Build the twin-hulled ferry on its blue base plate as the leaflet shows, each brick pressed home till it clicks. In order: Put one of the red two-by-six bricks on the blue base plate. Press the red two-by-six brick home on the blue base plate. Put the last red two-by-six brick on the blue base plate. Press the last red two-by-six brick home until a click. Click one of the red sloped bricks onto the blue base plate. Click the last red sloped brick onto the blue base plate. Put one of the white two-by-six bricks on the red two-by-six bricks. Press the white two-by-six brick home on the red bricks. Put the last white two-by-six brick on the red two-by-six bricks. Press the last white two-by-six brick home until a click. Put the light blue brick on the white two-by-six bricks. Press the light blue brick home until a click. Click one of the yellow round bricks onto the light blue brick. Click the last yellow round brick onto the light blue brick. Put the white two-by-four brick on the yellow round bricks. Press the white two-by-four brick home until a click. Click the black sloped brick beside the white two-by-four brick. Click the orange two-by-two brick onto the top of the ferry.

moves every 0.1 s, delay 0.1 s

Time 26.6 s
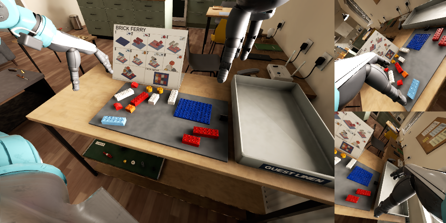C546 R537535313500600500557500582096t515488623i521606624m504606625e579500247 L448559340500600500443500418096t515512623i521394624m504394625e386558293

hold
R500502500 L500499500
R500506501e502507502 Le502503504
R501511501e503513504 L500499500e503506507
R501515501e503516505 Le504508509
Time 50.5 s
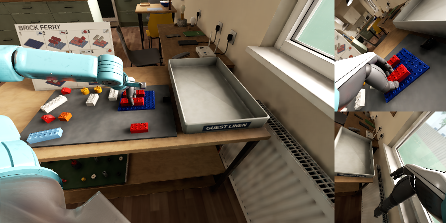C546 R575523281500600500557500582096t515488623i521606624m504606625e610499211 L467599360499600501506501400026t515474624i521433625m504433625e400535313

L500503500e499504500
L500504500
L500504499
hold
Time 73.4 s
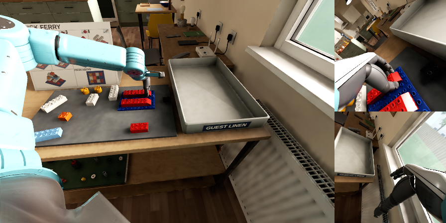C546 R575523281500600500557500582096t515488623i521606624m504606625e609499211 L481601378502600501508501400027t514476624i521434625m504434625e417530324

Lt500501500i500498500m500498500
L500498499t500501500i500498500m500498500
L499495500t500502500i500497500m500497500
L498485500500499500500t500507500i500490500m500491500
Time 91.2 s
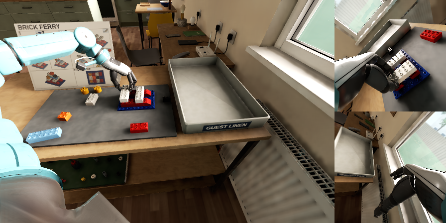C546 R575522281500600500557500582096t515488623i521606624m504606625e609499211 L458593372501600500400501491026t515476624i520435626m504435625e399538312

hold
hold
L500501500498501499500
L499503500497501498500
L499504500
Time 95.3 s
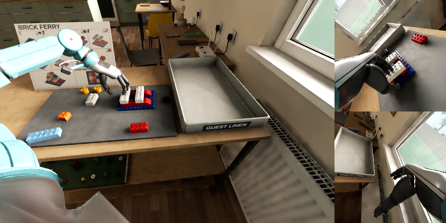C546 R575522281500600500557500582096t515488623i521606624m504606625e609499211 L450592366502600500400502492042t515481624i521424626m504424626e392545304

L502490500i500500499m500501500
L501495500i500502499m500502499
Lm500502498
hold
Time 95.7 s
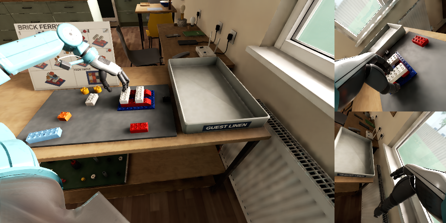C546 R575522281500600500557500582096t515488623i521606624m504606625e609499211 L451589366500600500400500492041t515481624i521425626m504425626e393544305

Li500501500
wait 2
L495496496500496500500t500506500i500494500m500494500
L489492491500490500500t500507500i500493500m500492500e488514484
L482491485501484500500
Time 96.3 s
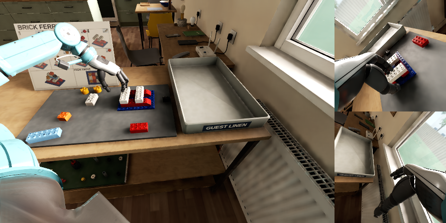C546 R575522281500600500557500582096t515488623i521606624m504606625e609499211 L449588364500600500401500488046t515484624i521423626m504423625e392545304

L477493481500480500500i500497500m500497500
L474497479500477500500
L472500477499475500500
L471502475499474500500e490526459
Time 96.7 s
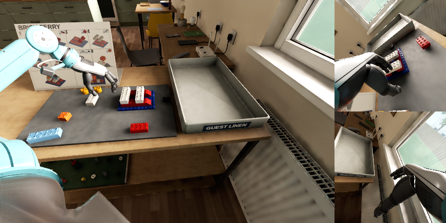C546 R575523281500600500557500582096t515488623i521606624m504606625e610499211 L441586358500600501407501462055t515488624i521419626m504418625e386558291

L470504475500474500500
L471505476500474501500
L471505476499474500500
L471505476499475500500
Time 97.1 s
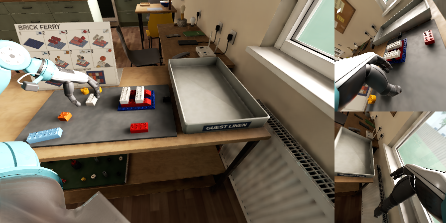C546 R575523281500600500557500582096t515488623i521606624m504606625e610499211 L427587346500600501432500426055t515488624i521418626m504418625e383569273

L471504476499475500500
L471504476500474500500
L471505476500474500500
L471505476499474501500
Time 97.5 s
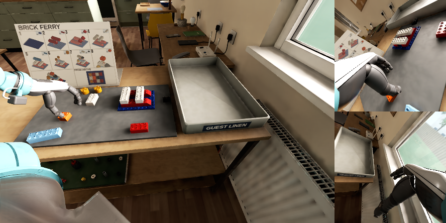C546 R575523281500600500557500582096t515488623i521606624m504606625e609499211 L414589335501600501465501406055t515488624i521418626m504418625e384576256

L471505476499474501500
L472505477500475500500
L473505478500477500500
L477506480499480500500
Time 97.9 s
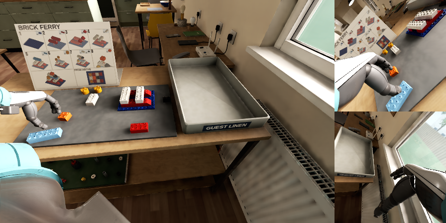C546 R575523281500600500557500582096t515488623i521606624m504606625e609499211 L402591325500600501503501400055t515488624i521418626m504418625e388580242

L481507484499483500500
L486508489500487500500
L491508492500491500500
L496505496
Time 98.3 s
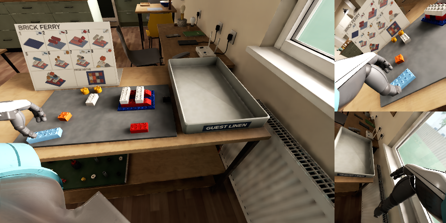C546 R575523281500600500557500582096t515488623i521606624m504606625e609499211 L394594319501600500526500403055t515488624i521418626m504418625e392582234

hold
hold
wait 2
L500505500t500494500i500505500m500505500
L500510500
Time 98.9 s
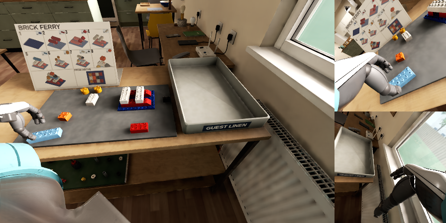C546 R575523281500600500557500582096t515488623i521606624m504606625e609499211 L394595318500600500528500404055t515488624i521418626m504418625e393583233

L500514500i500505500m500505500
L499514500500500501500t500496500i500505500m500505500
L500511500t500496500i500505500m500505500
L500507500i500506500m500505500
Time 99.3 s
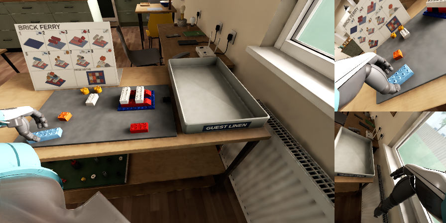C546 R575523281500600500557500582096t515488623i521606624m504606625e609499211 L393600318500600500528500404043t515482624i521424626m504424625e395585231

Lt500496500i500506500m500505500
Lt500496500i500506500m500505500
L500500500t500496500i500506500m500505500
Lt500496500i500506500m500505500
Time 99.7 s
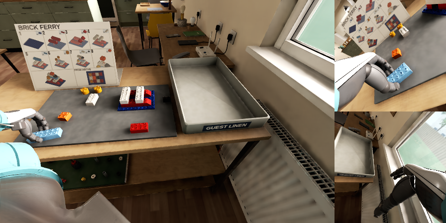C546 R575523281500600500557500582096t515488623i521606624m504606625e609499211 L393602318500600500527500404032t515478624i521432626m504430625e396585230

Lt500501500i500501500m500505500
Lt500495499i500504499m500501499
Lt501485496i499510497m500503498
Lt502476493i499515495m500505497
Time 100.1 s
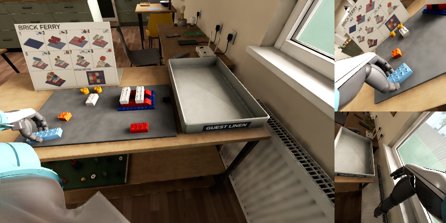C546 R575523281500600500557500582096t515488623i521606624m504606625e609499211 L393602318500600500527500404029t515478625i521434626m504434625e396586230

Lt502475493i499516495m500507498
Lm500508497
hold
hold
L501488501
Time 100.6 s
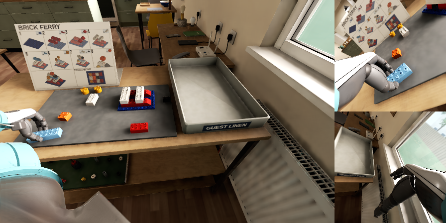C546 R575523281500600500557500582096t515488623i521606624m504606625e609499211 L393602318500600500527500404026t515475624i521435626m504434625e396586230

L503476504
L515471517500501500500
L529473531500503500500
L539479542500504500500e475480559
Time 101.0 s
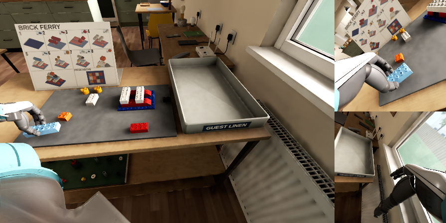C546 R575523281500600500557500582096t515488623i521606624m504606625e610499211 L396594322500600500527500404026t515475624i521435626m504434625e391582236

L545484546500504500500e480477565
L547487545500504500500e487475566
L548488543501504500500e494473564
L549489540501504499500e500470561
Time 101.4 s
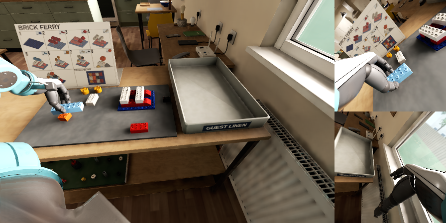C546 R575523281500600500557500582096t515488623i521606624m504606625e610499211 L414586340499600500521500402026t515475624i521435626m504434625e383573263

L550490536501504499500
L551492532501504500500
L552495529501504500500
L552500525501504499500
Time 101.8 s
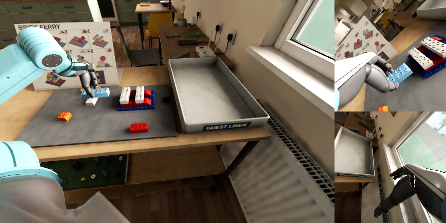C546 R575523281500600500557500582096t515488623i521606624m504606625e610499211 L436582356499600500516500401026t515475624i521435626m504434625e385558289

L550504521501504499500
L544508517500503499500
L537510513500503499500
L524512508
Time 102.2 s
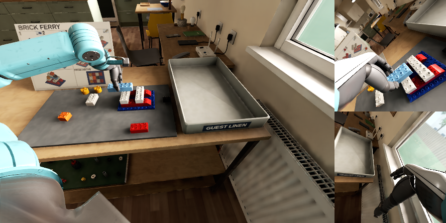C546 R575523281500600500557500582096t515488623i521606624m504606625e609499211 L457584365499600501511501401026t515475624i521435626m504434625e394541307

L512512504
L505509502
L503505501
hold
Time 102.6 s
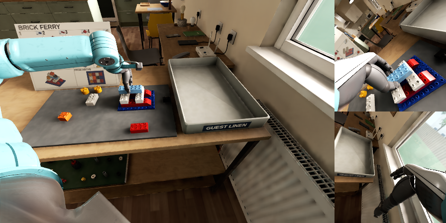C546 R575523281500600500557500582096t515488623i521606624m504606625e610499211 L464588367500600501509501400026t515475624i521435626m504434625e399537312

L500501500
hold
hold
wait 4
L500501501500501499500
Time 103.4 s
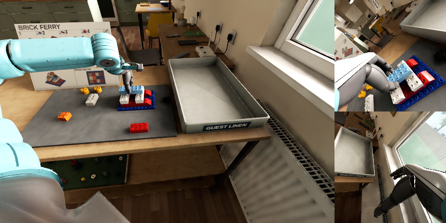C546 R575523281500600500557500582096t515488623i521606624m504606625e610499211 L464589368500600501509501400026t515475624i521435626m504434625e399537312

L500502502500502499500
L499503502
L500503500
L500503500
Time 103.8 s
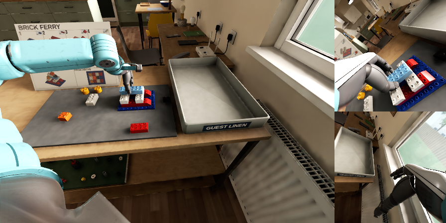C546 R575523281500600500557500582096t515488623i521606624m504606625e610499211 L464590368501600501508501400026t515475624i521435626m504434625e399537311

L500503500
L500503500
L500504500
hold
Li500517494m501507498
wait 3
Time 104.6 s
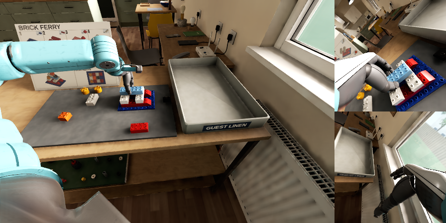C546 R575523281500600500557500582096t515488623i521606624m504606625e610499211 L464590368501600501508501400026t515476624i522435625m505434625e399538312

L500502500t501488497i499508498m500503499
L500500500t499500500i499500500m499500500
L500499500t500501500i500499500m500499500
L500498500t500501500i500499500m500498500
L500494500t500501500i500498500m500498500
L501489499t500502500i500498500m500497500
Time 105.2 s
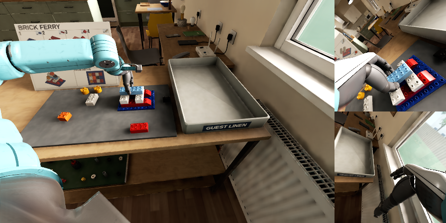C546 R575523281500600500557500582096t515488623i521606624m504606625e610499211 L464590368501600501508501400030t515478624i521433626m504432625e399537311

L502487496t500505500i500492500m500494500
L503488493499500501500t500503500i500494500
L505493486
L507499481
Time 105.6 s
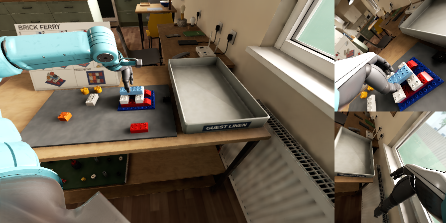C546 R575523281500600500557500582096t515488623i521606624m504606625e610499211 L465585366501600500508500400040t515481624i521426626m504427625e399536311

L505505486
L502508495
L500513498t500499500
L500516498
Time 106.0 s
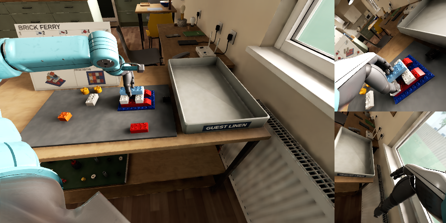C546 R575523281500600500557500582096t515488623i521606624m504606625e610499211 L467587361500600500508500400040t515481624i521426626m504426625e399536311

L499517499
L499519499i500498500m500499501
L499517498
L499516496496501501500m500497502
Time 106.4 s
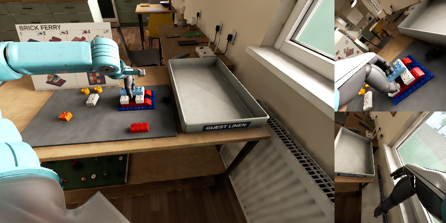C545 R575523281500600500557500582096t515488623i521606624m504606625e610499211 L467589362501600504508504400038t515481624i521428625m504427624e399537312

L499516495i500496501m500497503
L499516495
hold
L499514497i501498501m501499503
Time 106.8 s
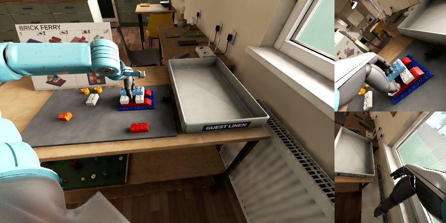C545 R575523281500600500557500582096t515488623i521606624m504606625e610499211 L467589361500600505507505400041t515481624i521425625m504425624e399537312

L499508499
L499501501m501500503
L499494502
L499489502
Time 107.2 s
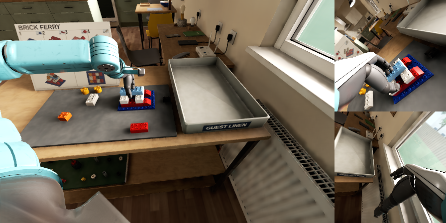C546 R575523281500600500557500582096t515488623i521606624m504606625e610499211 L467587361499600502507502400041t515481624i521424626m504425626e399537311

L500490502i500501500
L500495501i500502499m500501498
hold
hold
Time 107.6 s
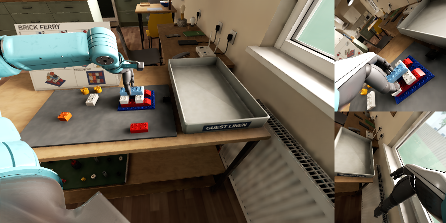C546 R575522281500600500557500582096t515488623i521606624m504606625e609499211 L467584361500600500507500400040t515481624i521425625m505425626e399536311

hold
L490495503500501500500t500503500i500497500m499497500
L478490508500503500500t500508500i500492500m499493500
L465489513500506500500m500493500
L455493516500508500500e478529475
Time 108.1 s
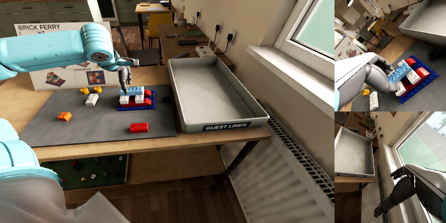C546 R575523281500600500557500582096t515488623i521606624m504606625e609499211 L462582363500600500505500400046t515483624i521423625m504423625e396539309

L448501519500508500500
L444510520500509500500
L444514521500509500500
L444516520501509501500
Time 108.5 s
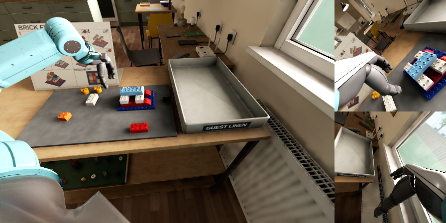C546 R575523281500600500557500582096t515488623i521606624m504606625e610499211 L441582371501600500492500400055t515488624i521418625m504418625e388552297

L445517520501509501500
L447517519500509501500
L454515517500508501500e499501497
L462513514501507501500e499497499
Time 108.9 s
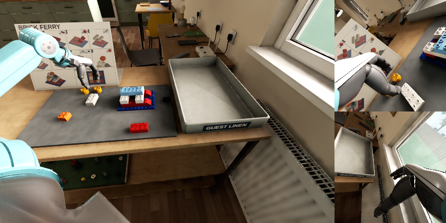C546 R575523281500600500557500582096t515488623i521606624m504606625e610499211 L417589379500600499479500402055t515488624i521418625m504418625e386558291

L472512510501505500500e500498501
L482511507
L491506504500501501500
L497502501
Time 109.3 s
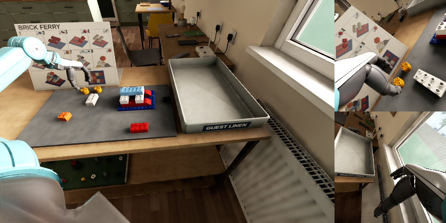C546 R575523281500600500557500582096t515488623i521606624m504606625e610499211 L405594384501600500472500404055t515488624i521418625m504418625e386557291

hold
hold
hold
L500505499t500494500i500505500m500505500
L501510498
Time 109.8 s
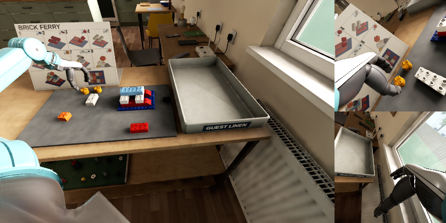C546 R575523281500600500557500582096t515488623i521606624m504606625e609499211 L404595384500600500472500404055t515488624i521418625m504418625e386557291

L501513498t500494500i500505500m500505500
L500514499t500496500i500505500m500505500
L500511500t500496500m500505500
L500507500t500496500i500504500m500505500
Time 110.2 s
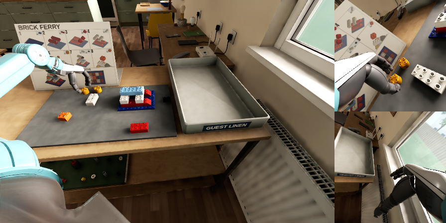C546 R575523281500600500557500582096t515488623i521606624m504606625e609499211 L404600383500600500472500404043t515482624i521424625m504424625e385559290

L500504500t500496500i500504500m500505500
Lt500496500i500504500m500505500
Lt500496500i500504500m500505500
Lt500496500i500504500m500505500
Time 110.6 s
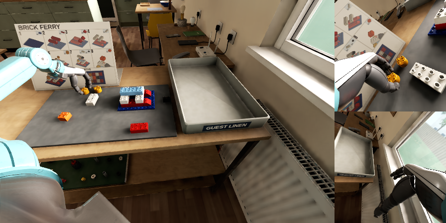C546 R575523281500600500557500582096t515488623i521606624m504606625e609499211 L404602383500600500472500404033t515478625i521429625m504430625e385559290

Lt500495500i500504500m500505500
Lt499500500i500504501m500501500
Li500504500
Lt500494499i500502500m500503499
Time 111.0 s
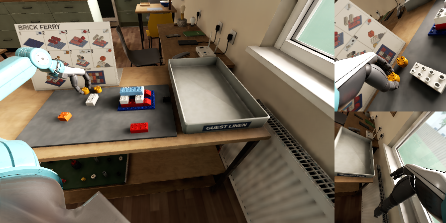C546 R575523281500600500557500582096t515488623i521606624m504606625e609499211 L404602383500600500472500404027t516475625i521433626m504433626e385559290

Lt501483496i499506498m500506498
Lt502479494i499508497m500507497
Lt502482495m500507497
Lt501482495i500510497m500509497
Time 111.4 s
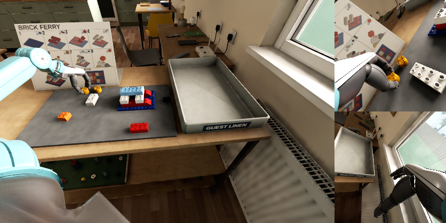C546 R575523281500600500557500582096t515488623i521606624m504606625e609499211 L404602383500600500472500404025t515474624i521434625m504434626e385559290

L500498500
L500488500
L502477499500502500500
L511471498500507500500
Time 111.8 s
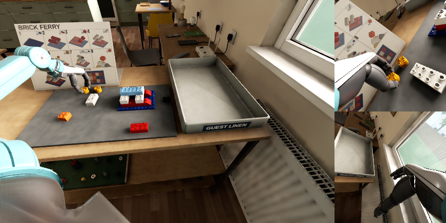C546 R575523281500600500557500582096t515488623i521606624m504606625e610499211 L404600383500600500472500404024t516473624i522434625m504434626e385559290

L521470497500512500500
L532476496500518500500
L538482494500522500500
L541486494500524499500t501482495i499511497
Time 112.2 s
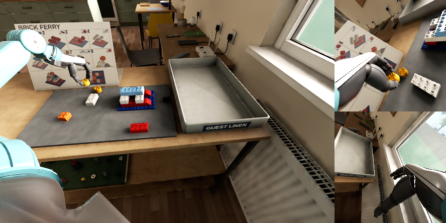C546 R575523281500600500557500582096t515488623i521606624m504606625e609499211 L412588382500600500456500410024t516473624i522434625m504434626e386556293

L541487494500524499500
L541487494500524500500t501479494i499512496m501510497
L541486494500524500500t501477493i499514496
L541486494499524499500t501479494i499512496
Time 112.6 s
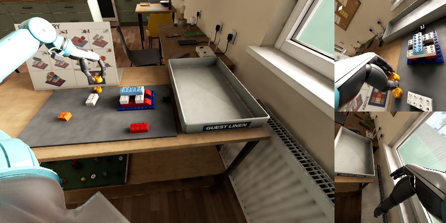C546 R575523281500600500557500582096t515488623i521606624m504606625e610499211 L430582379500600501427500431024t516473624i521435625m504434626e389551299

L541488494499523499500t501477493i499513496m500510496
L541495494500523499500t501479494i499512496
L538503494500522499500t501477493i499513496
L530514495500517499500t501476492i499514495m501510496
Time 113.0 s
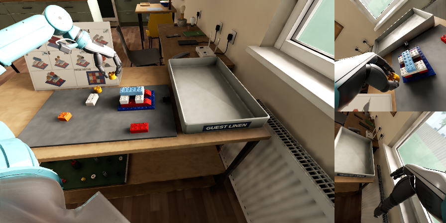C546 R575523281500600500557500582096t515488623i521606624m504606625e609499211 L448578377500600500408500461024t516473624i521435625m504434626e394541307

L520522497500511500500
L510522499500506500500
L503517500t501479494i500511497m500509497
L500511500t501482495i500509497m500508497
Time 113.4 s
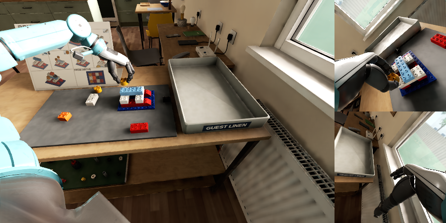C546 R575523281500600500557500582096t515488623i521606624m504606625e609499211 L457585375500600500402500479024t515473624i521435625m504434626e399536311

L499506500
hold
hold
hold
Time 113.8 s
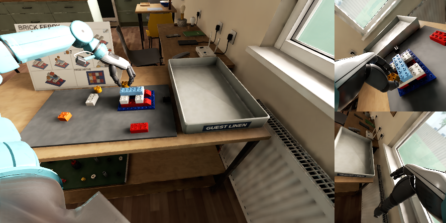C546 R575523281500600500557500582096t515488623i521606624m504606625e609499211 L457588375501600500402501479024t515474624i521435625m504434626e399537311

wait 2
L500502497502501500500
L500504495503502501500
L500504496
L500503499501501500500
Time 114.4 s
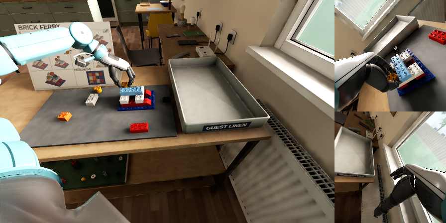C546 R575523281500600500557500582096t515488623i521606624m504606625e610499211 L457589374500600503402501480024t515474624i521435625m504434626e397538310

L500503500
L500504500500500500500
L500505500
L499508499i499510497
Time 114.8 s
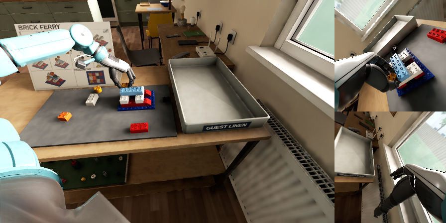C546 R575523281500600500557500582096t515488623i521606624m504606625e610499211 L457590374500600504402501481024t515474624i521435625m504434626e397539310

L498510499t501479494i499511497m501509497
L498511500t501476493i499513496m501510497
Lt501475492
L499509499
